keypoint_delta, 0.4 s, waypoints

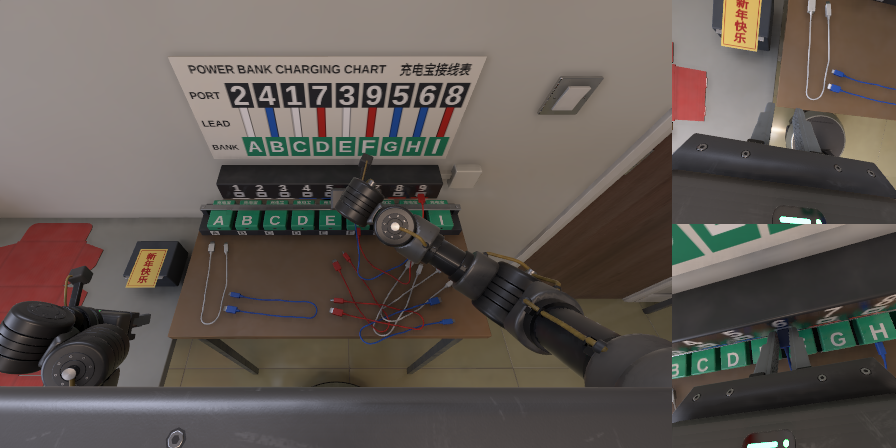R 44 607 494, 0 74 67, 100 0 0, 16. L -408 618 184, 3 92 39, 100 0 -9, 27. Base. Head 0 56. Camera 770, 0 83 56, 100 0 0

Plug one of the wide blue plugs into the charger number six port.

R500498498489500500511500500 L500500499498499503498499502 B500500500
